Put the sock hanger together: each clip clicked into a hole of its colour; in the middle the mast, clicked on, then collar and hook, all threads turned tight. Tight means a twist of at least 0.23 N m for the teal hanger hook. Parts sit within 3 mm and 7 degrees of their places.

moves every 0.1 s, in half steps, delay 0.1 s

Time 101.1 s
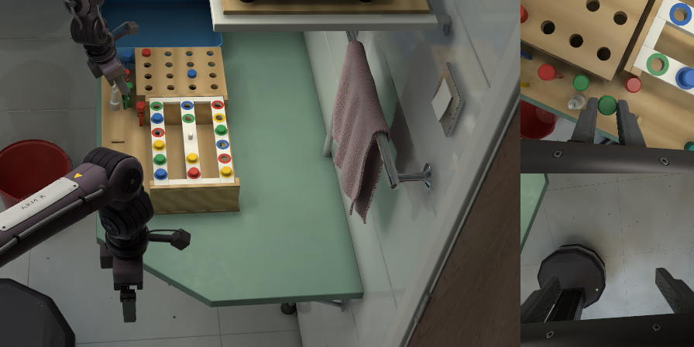C549 R477814452500600500510500401110e422734403 L455860626531594515546499411022e374765651

L506412495501506502500
L533432485501508502500
L560456476501508502500
L577480470500508500500e590502498
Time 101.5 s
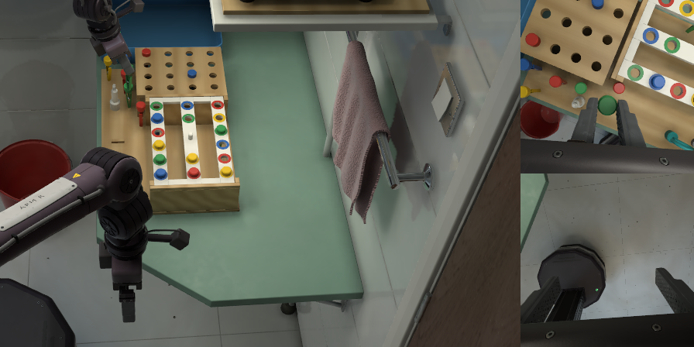C549 R476814452501600500510500401110e422734403 L460843623531594514541500409022e374763651

L583496465502508499500
L583500465501508497500
L580502464499508498500
L580500464500508500500
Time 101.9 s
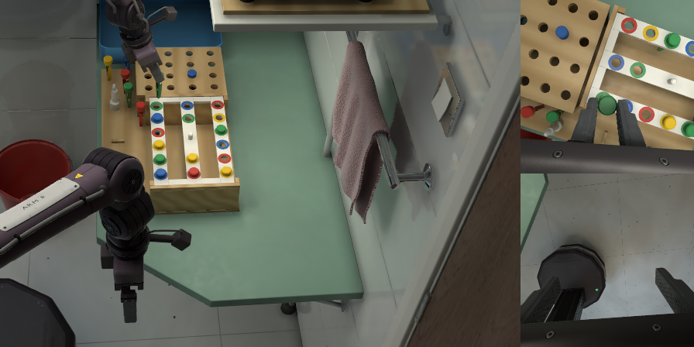C549 R477814452500600500510500401110e422734403 L478842616532594512536500407022e393764649

L575498467500508500500
L559498475
L538498482499504498500
L518498491
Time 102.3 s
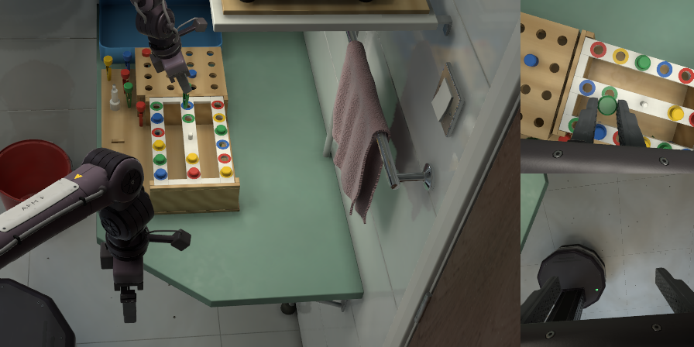C549 R477814452500600500510500401110e422734403 L494842610532594511531500405022e409765643

hold
hold
hold
hold
